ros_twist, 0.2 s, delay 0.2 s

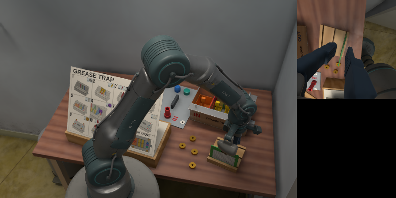R 86 -486 154, 1 0 -100, -73 68 -1, 26. Base. Camera -573 -78 1197, 69 -10 -72, -20 -98 -6

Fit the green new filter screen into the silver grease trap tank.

twist: {linear: {x: 0.000, y: 0.000, z: 0.000}, angular: {x: 0.00, y: 0.00, z: 0.00}}
gripper: {position: 0.026}
cmd_vel: {linear: {x: 0.000, y: 0.000}, angular: {z: 0.00}}
